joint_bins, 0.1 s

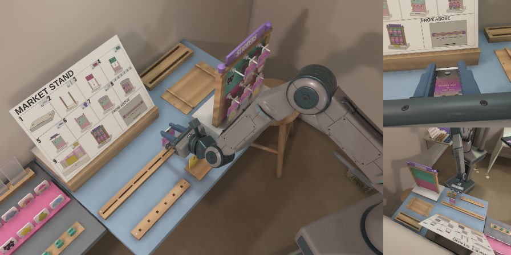R joints -23 59 23 101 19 -53 -27, 634 422 147, 84 41 -35, 44 -90 0, 31. Torso joints 579. Base. Camera -56 643 1218, 52 -23 -83, -40 -92 1

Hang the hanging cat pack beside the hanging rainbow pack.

133 118 130 143 124 125 131 68 128 128 128 128
